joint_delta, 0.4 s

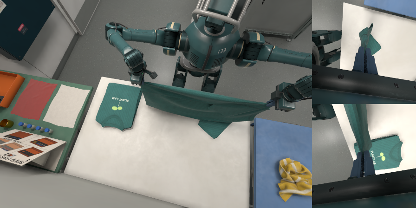R joints 136 66 -106 110 -60 110 -43, 350 -313 1185, -6 0 -100, 100 0 -6, 4. L joints 134 68 -103 111 119 -113 -43, 341 322 1183, -7 0 -100, 100 0 -7, 3. Torso joints 416. Base. Camera 706 -107 1886, -33 -14 -93, -23 97 -6

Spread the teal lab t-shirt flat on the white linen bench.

R500499500499500501500497 L500500500499500499500498 B500500500
